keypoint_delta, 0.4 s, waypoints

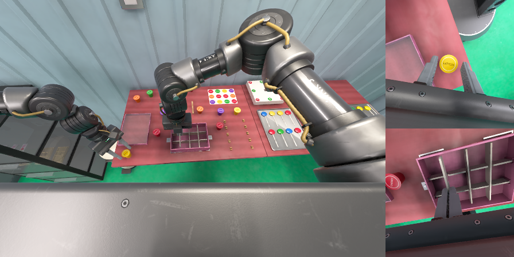R -60 527 285, 0 100 0, 100 0 7, 2. L -305 547 201, 29 94 -17, -51 0 -86, 45. Base. Head 0 60. Camera 598, 0 86 51, 100 0 0

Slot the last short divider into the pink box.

R500530501505500499496500499 L501506500500500500499500501 B500500501
